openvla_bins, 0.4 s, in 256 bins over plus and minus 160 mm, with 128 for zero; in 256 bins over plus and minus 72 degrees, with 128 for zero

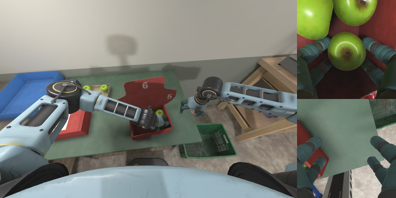R 235 70 569, -2 50 86, 96 25 -13, 70, tips 18 -43 131, 19 43 131, -19 43 131, -19 -43 131. L 75 154 618, 38 33 87, 88 -41 -23, 44, tips 19 30 131, 19 -30 131, -19 -29 131, -19 30 131. Base. Head 0 55. Camera 640, 0 -57 -82

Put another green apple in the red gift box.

128 128 128 128 128 128 161 128 128 128 128 128 128 128 128 128 128 128 128 127 128 129 128 128 128 66 128 128 128 128 128 128 128 128 128 128 128 128 128 128 128 128 128
